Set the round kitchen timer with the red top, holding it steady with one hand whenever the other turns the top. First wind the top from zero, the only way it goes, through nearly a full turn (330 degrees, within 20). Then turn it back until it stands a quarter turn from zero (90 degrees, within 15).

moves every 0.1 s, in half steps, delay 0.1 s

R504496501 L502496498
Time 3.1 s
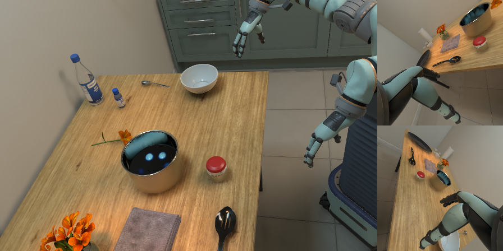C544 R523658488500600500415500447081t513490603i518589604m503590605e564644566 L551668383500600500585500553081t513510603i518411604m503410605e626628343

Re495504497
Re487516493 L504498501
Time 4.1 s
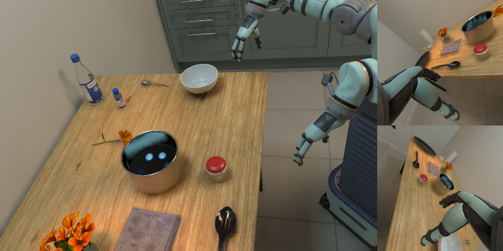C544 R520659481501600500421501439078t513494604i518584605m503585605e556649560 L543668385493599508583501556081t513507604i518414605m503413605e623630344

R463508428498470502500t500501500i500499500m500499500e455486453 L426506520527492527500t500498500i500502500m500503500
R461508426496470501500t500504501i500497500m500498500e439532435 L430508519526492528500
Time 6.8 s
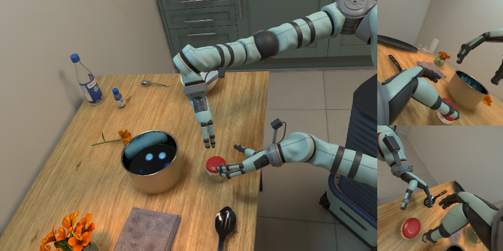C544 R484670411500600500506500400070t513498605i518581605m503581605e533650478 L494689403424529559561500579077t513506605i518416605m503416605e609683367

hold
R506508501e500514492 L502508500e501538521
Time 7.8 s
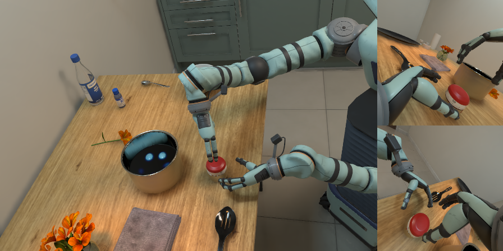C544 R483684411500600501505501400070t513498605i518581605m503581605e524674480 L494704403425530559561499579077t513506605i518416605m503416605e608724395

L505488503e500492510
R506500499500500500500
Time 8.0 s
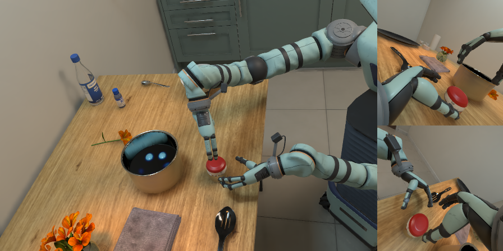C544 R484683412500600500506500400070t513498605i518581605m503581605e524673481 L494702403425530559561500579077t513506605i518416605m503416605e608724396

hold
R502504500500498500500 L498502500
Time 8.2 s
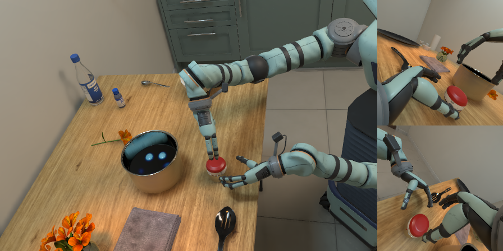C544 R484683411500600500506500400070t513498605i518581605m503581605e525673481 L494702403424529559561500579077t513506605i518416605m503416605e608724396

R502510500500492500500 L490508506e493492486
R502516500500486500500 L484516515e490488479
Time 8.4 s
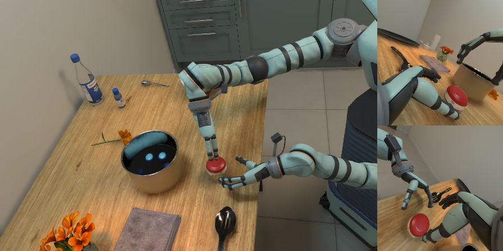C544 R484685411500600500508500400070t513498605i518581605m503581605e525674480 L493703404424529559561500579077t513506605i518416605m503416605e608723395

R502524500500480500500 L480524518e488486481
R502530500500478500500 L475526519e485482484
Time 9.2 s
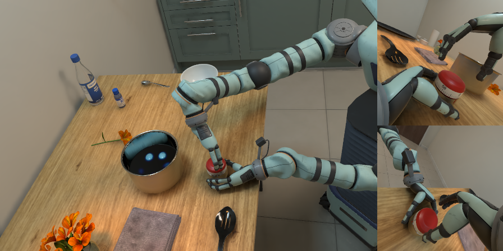C544 R483695411500600500532500405070t513498605i518581605m503581605e526676476 L483713411424529558561500579077t513506605i518416605m503416605e603717392

hold
hold
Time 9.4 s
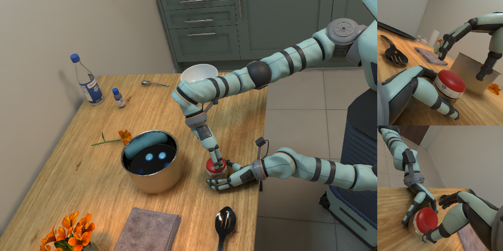C544 R483696411500600500533500405070t513498605i518581605m503581605e526675475 L484713411424529558561500579077t513506605i518416605m503416605e603717392

hold
R506496501
L504496501500500502500
R504494501
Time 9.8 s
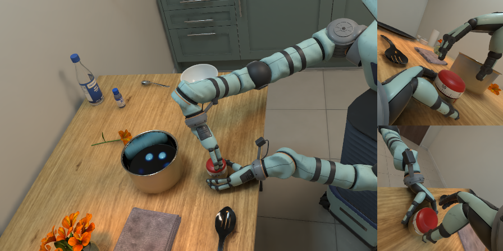C544 R483696411500600500533500405070t513498605i518581605m503581605e526675475 L483713411424529558561500579077t513506605i518416605m503416605e603717392

hold
L502496498
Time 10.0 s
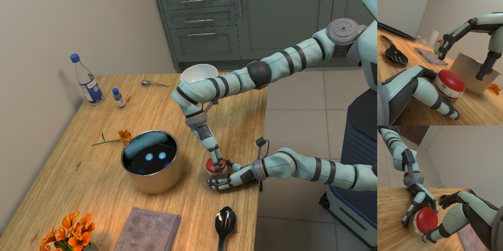C544 R482695411500600500533500405070t513498605i518581605m503581605e526675475 L484713411424529558561500579077t513506605i518416605m503416605e603718392

hold
Li500501500m500501500
R506504501500496500500 Lt500496500i500505500m500505500
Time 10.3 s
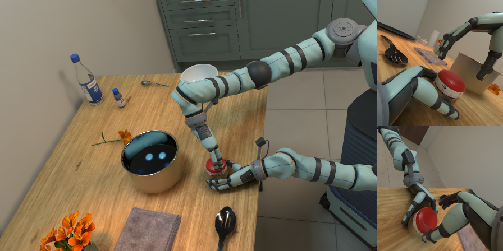C544 R482695411500600500533500405070t513498605i518581605m503581605e526675475 L483713411424529558561500579077t513506605i518416605m503416605e603717392

R506516501500490500500
R506526501500484500500 Lt500496500i500504500m500505500
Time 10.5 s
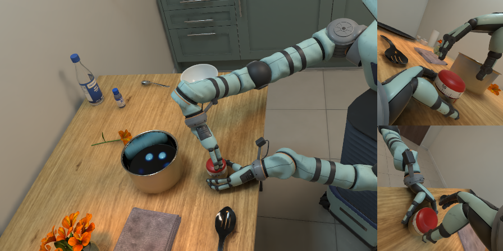C544 R483697411500600500535500406070t513498605i518581605m503581605e527675474 L483713411424529558561500579072t513504605i518419606m503419605e603717392

R506528499500482500500 Lt500497500i500504500m500505500
R508524500502484502500 Lt500497500i500505500m500505500
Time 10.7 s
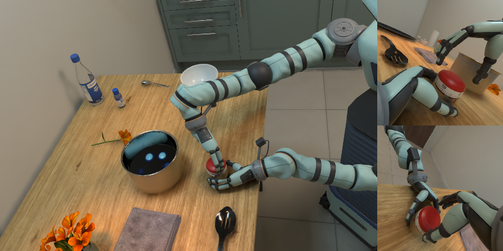C544 R483699411500600499539499408070t513498605i518581605m503581605e527675474 L483713411424529558561500579068t513502605i518421605m503421605e603717392

R508516502502488502500 Lt500497500m500505500
R507508504 Lt500497500i500504500m500505500
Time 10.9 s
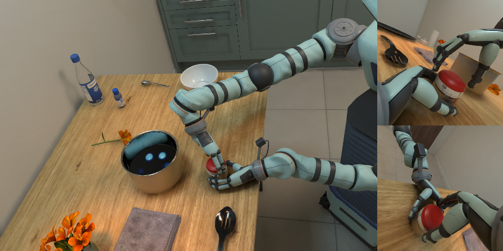C544 R483703411500600500546500411070t513498605i518581605m503581605e528675471 L483713411424529558561500579062t513499605i518424605m504425605e603717392

R507502504500498500500 Lt500497500i500505500m500505500
Lt500502500m500499500
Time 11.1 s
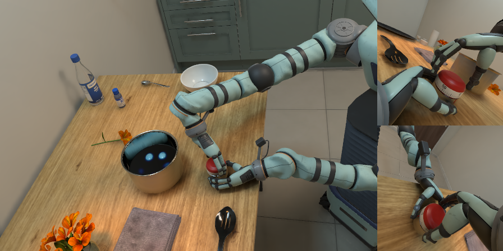C544 R483704411500600500548500412070t513498605i518581605m503581605e528675471 L483713411424529558561500579060t513498605i518426605m504426605e603717392

R506496501 Lt500497500i500502500m500501500
Lt500488500i500505500m500503499
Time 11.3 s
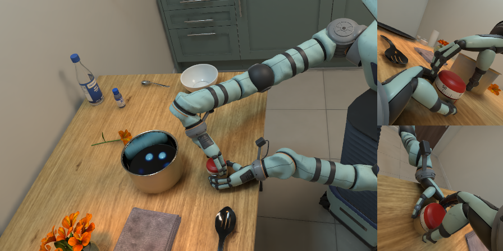C544 R483704411500600500548500412070t513498605i518581605m503581605e528675471 L483713411424529558561500579060t513500605i518428605m504426605e603717392

Rm500499500 Lt501479499i500510499m500507499
Rt500504500i500495500m500495500 Lt501478499i500512499m500507499
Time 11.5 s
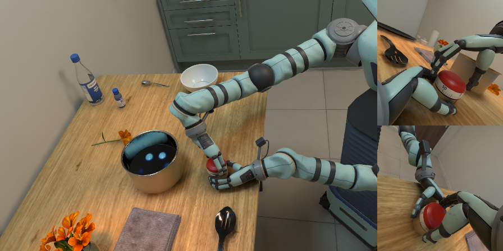C544 R483704411500600500548500412070t513498605i518581605m503581605e528675471 L483713411424529558561500579058t513498605i518428605m504427605e603717392

Lt501478498i500514499m500509499
Rt500504500i500495500m500495500
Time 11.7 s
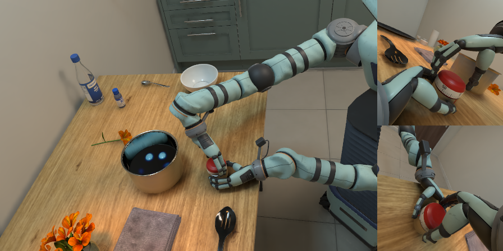C544 R483704411500600500548500412068t513499605i518580605m503579605e528675471 L483713411424529558561500579056t513497605i518428605m504427605e603717392

Rt500504500i500495500m500495500
Rt500504500i500501500m500495500
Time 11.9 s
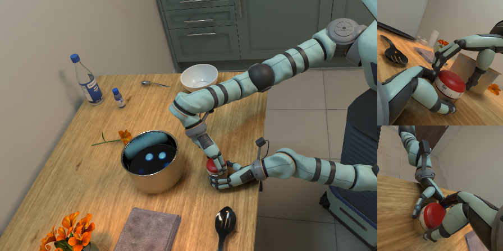C544 R483704411500600500548500412061t513502605i518576605m503575605e528675471 L483713411424529558561500579056t513497605i518428605m504428605e603717392

Rt500504500i500501500m500499500
Rt500499500i500499500
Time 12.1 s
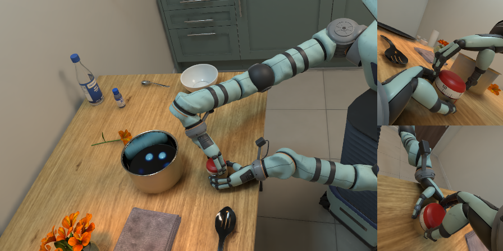C544 R483704411500600500548500412059t513504605i518576605m503574605e528675471 L483713411424529558561500579056t513497605i518428605m504428605e603717392

Rt500504500i500495500m500498500
Rt500510500i500491500m500495499
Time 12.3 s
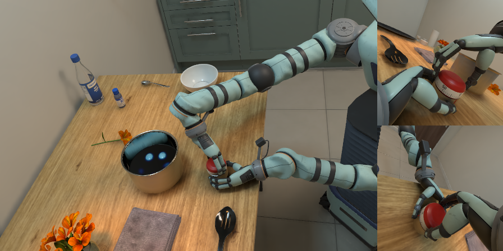C544 R483704411500600500548500412059t513504605i518577605m503575605e528675471 L483713411424529558561500579056t513497605i518428605m504428605e603717392

Rt500514499i500490500m500494499
R506496501500514500500
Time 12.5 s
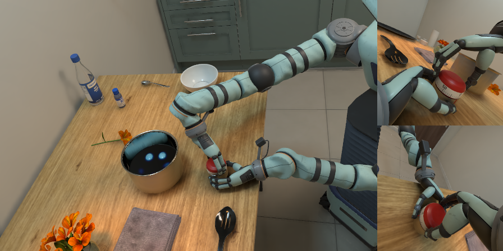C544 R483704411500600500548500412057t513505605i518575605m503574605e528675471 L483713411424529558561500579056t513497605i518428605m504428605e603717392

R505496503500536500500t501514499i500489500m500494500
R505494503500562500500
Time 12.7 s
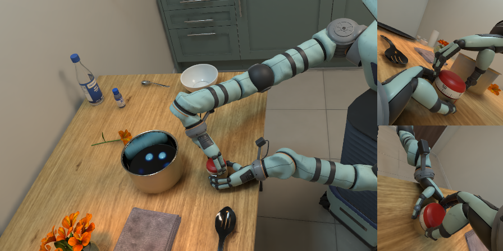C544 R483704411500600500544500410056t513506605i518575605m503573605e527677472 L483713411424529558561500579056t513497605i518428605m504428605e603717392

R505494503500584500500
R508496502500596502500i499490500
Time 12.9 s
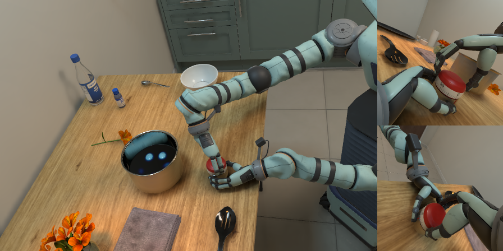C544 R483704411500600501523501403055t512506604i518575605m503573605e526683479 L483713411424529558561500579056t513497605i518429605m504428605e603717392

R508496500498598502500
R506496499498598500500
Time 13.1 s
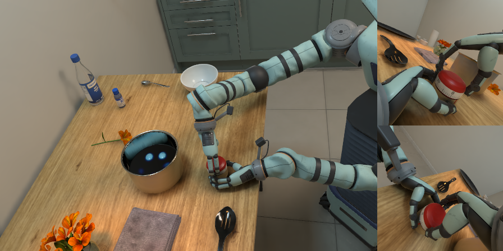C544 R483704412500600501486501401055t512506604i518575605m503573605e526688487 L483713411424529558561500579056t513497604i518429605m504428605e603717392

R504496499498598500500
R505496497498598500500e502498482
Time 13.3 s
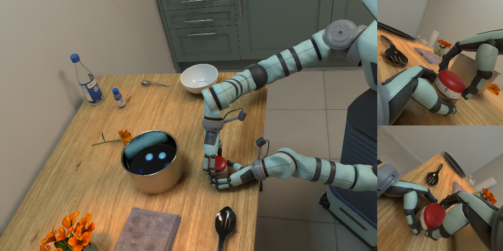C544 R483704412500600501451501413055t512506604i518575605m503573605e526689491 L484713411424529558561500579056t513497604i518429605m504428605e603718392

R505494497500598500500
R505494497500598500500
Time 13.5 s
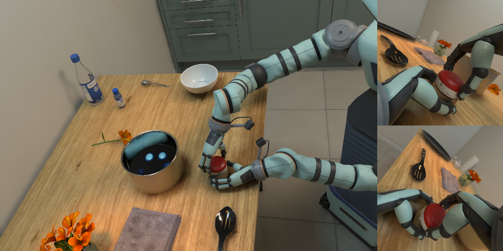C544 R484704412501600500417501444055t512506604i518575605m503573605e526688488 L484713411424529558561500579056t513497604i518429605m503428605e603717392

R505496497500600502500
R505494497502600502500
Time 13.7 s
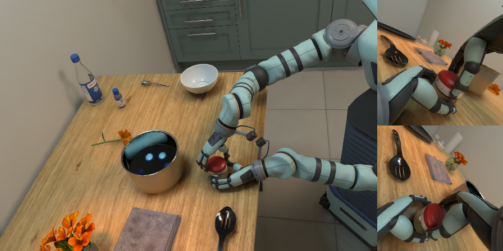C544 R484704412501600499402501479055t512506604i518574605m503573605e527687482 L484713411424529558561500579056t513497604i518429605m503428605e603717392

R503494497502598500500
R503494497502592500500
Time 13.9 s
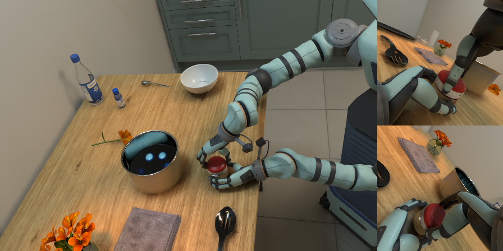C544 R484704411500600499400501507055t512506604i518574605m503573605e528686478 L483713411424529558561500579056t513497604i518429605m503428605e603717392

R505496497502582502500e523456425
R507496497502564502500t504514500e516442446
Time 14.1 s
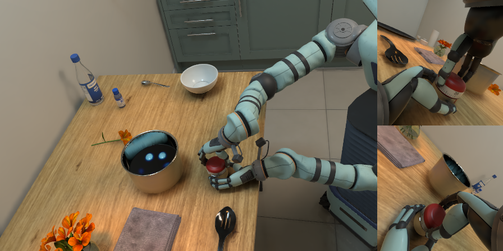C544 R483704411501600499409501542056t511505604i518574605m503573605e530684468 L483713410424529558561500579056t513497605i518428605m503428605e603717392

R506494501502548500500 L503496503
R506494501500530500500t506515500e510470472
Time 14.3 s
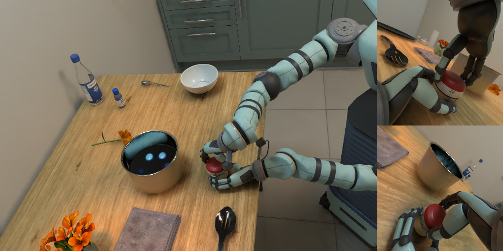C544 R483704411500600500422500563056t510505604i517574605m503573605e532677463 L483713410424529558561500579056t513496604i518428605m503427605e603717392

hold
hold
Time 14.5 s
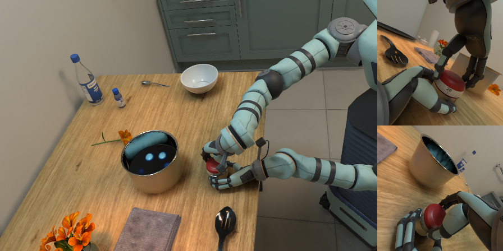C544 R483704411500600500431500573055t511505605i517574605m503573605e533673460 L483713410424529558561500579056t514496604i518428605m503427605e602718392

hold
hold
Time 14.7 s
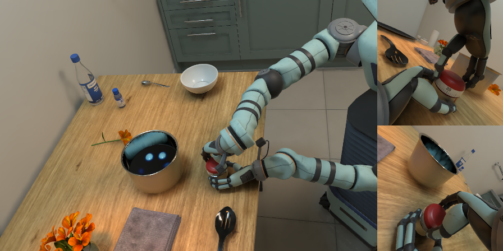C544 R483704411500600500431500573055t511505605i517574605m503573605e533673460 L483713410424529558561500579056t514496604i518427605m503427605e602718392

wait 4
Rt503508500i500495500m500497500
Rt500501500i500499500m500499500 Lt498480499i499515499m501509499
Rt500499500i500501500m500501500
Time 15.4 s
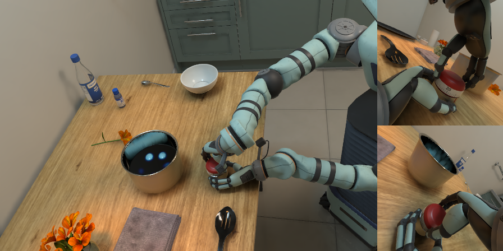C544 R483704411500600500431500573056t511505605i517574605m503573606e533673460 L483713410424529558561500579056t514496604i518427605m503427605e603718392

Rt500498500i500501500m500502500
Rt501498500i500502500m500502500
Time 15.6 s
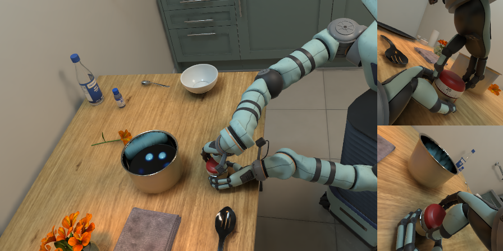C544 R483704411500600500431500573058t511504604i517575605m502574606e533673460 L483713410424529558561500579056t513496605i517428605m504427605e603718392

Rt501498500i500503500m500502500
Rt501497500i500504500m500504500 Lt501478499
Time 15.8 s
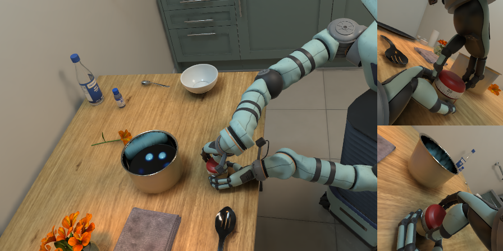C544 R483704410500600500431500573061t511503605i517576605m502576606e533673460 L483713411424529558561500579056t512497605i517428605m504427605e603718392

Rt500497500i500502500
Rt500498500i500501500
Rt501499500m501501500
R507490506500494500500
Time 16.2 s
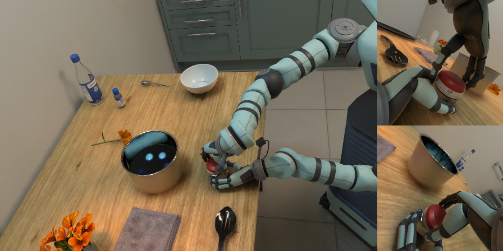C544 R483704410500600500431500573067t511500604i517579605m502579606e533673460 L484713411424529558561500579056t512497605i517428605m504428605e603718392

R507482506500478500500e487496522
R507480504500458502500e476492544
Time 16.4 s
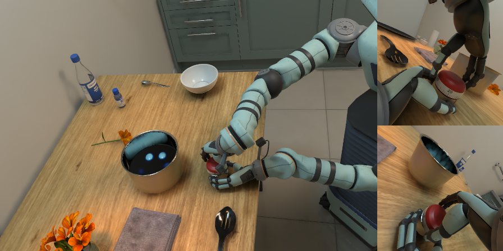C544 R483703411500600500428500570067t512500605i517579605m503580606e531673462 L484713411424529559561500579056t513497605i517428605m504428605e603718392

R507486504500438500500e472498561
R505494503500422498500e474518570
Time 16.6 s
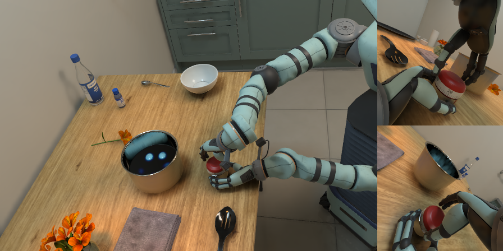C544 R483702411499600500416499554067t512500605i517579605m503580606e528672470 L484713411424529559561500579056t513497605i517428605m504428605e603718392

R503496503500408498500
R503496503498400500500
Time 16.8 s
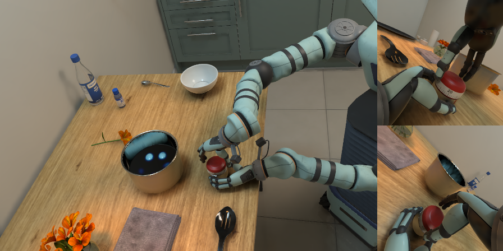C544 R484702411500600501403500525067t512500605i517579605m503580606e525675478 L484713411424529558561500579056t513497605i517428605m504428605e603718392

R503496503498400500500
R502496502500400500500
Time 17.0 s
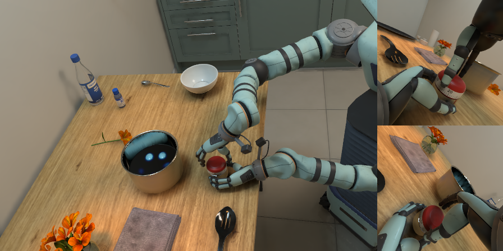C544 R484702411500600500401500487067t512500605i517579605m503580606e524679487 L483713411424529558561500579056t513497605i517428605m504428605e603718392

R500496502500398500500
R500496502498398500500
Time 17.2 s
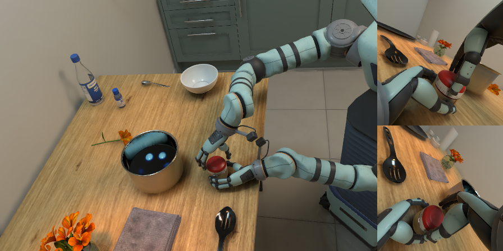C544 R484702411500600501409500459067t512500605i517579605m503580606e524680490 L483713411424529558561500579056t513497605i517428605m504428605e603718392

R500496502498400500500e505524505
R502496500498400498500
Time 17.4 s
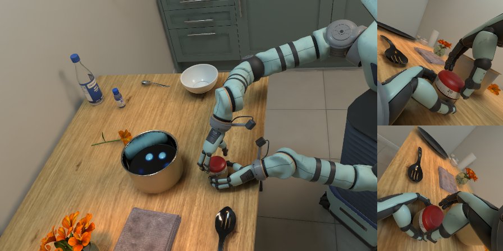C544 R484702411500600501431500427067t512500605i517579605m503580606e524682494 L483713411424529558561500579056t513497605i517428605m504428605e603718392

R502498500500400498500
R500498500500404500500
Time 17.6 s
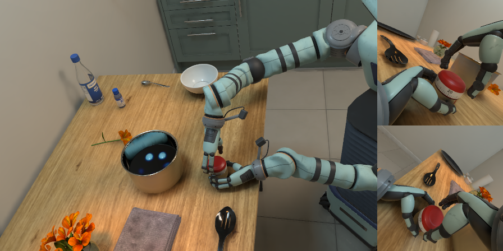C544 R483702412500600501473501404067t512500605i517579605m503580606e524683491 L483713411424529558561500579056t513497605i517428605m504428605e603718392

R500496498498412500500
R504500499498426500500
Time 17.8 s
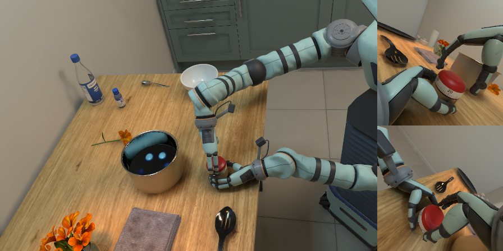C544 R483702412500600501500501400067t512500605i517579605m503580606e524682487 L483713411424529558561500579056t513497605i517428605m504428605e603718392

R504510499500446502500
R504512501502466502500
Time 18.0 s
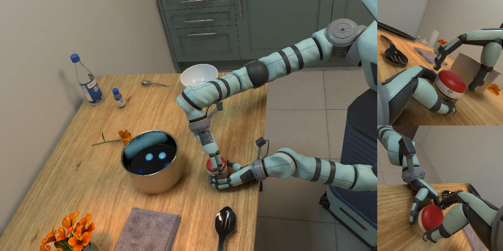C544 R483702411501600499534499406067t512500605i517579605m503580606e526677477 L483713411424529558561500579056t513497605i517429605m504428605e603718392

R504504501502484502500
hold
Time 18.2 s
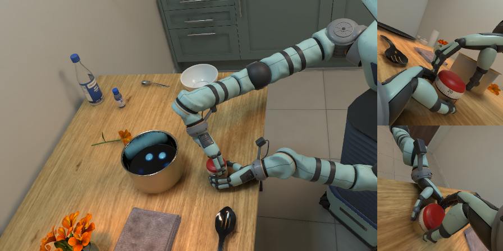C544 R483704411500600499544499410067t512500605i517579605m503580606e527675474 L483713411424529558561500579056t513497605i517429605m504428605e603718392

R505496503 Lt502478498i500513499m499508499
hold
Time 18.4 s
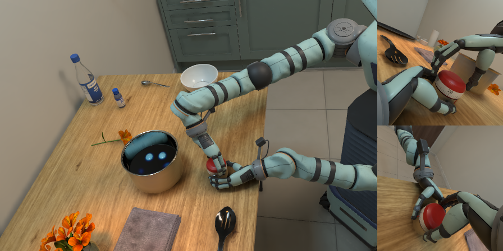C544 R483704411500600500545500411067t512500605i517579605m503580606e527675474 L483713411424529558561500579056t513497605i517429605m504428605e603718392

hold
Rt500505500i500495500m500496500
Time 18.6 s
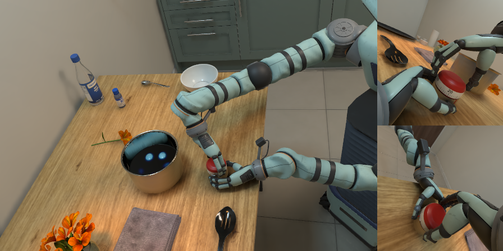C544 R483704411500600500545500410067t512500605i517579605m503580606e526675475 L483713411424529558561500579056t513497605i518429605m503428605e603718392

hold
Ri501495500m500495500
Rt500504500i501500500m500495500
